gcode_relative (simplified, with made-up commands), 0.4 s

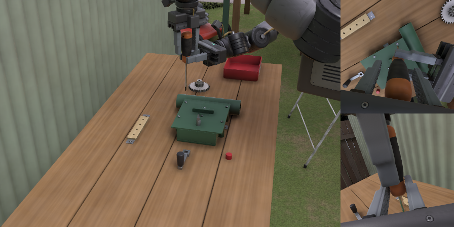R 546 -25 212, 41 91 0, 91 -41 1, 26. L 545 -22 246, 0 1 -100, -41 -91 0, 54. Base. Camera -101 1060 721, 48 -73 -49, -84 -54 -1

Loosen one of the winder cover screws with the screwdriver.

T1 G91 G1 X0.0 Y0.0 Z0.0 A0.0 B0.0 C0.0 S0.0
T2 G91 G1 X0.6 Y-0.5 Z-2.2 A0.0 B0.0 C0.0 S13.9
